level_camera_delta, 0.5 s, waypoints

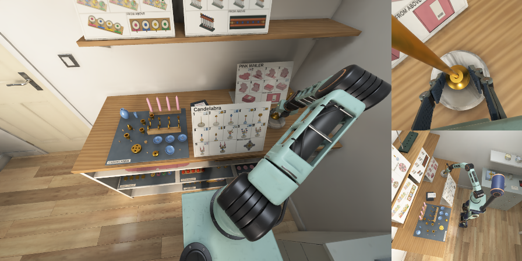R 558 653 634, 19 86 47, 93 0 -36, 60. Base. Head -7 53. Camera 714, 0 80 60, 100 0 0

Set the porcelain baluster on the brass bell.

R496490491500500500512 B500500500
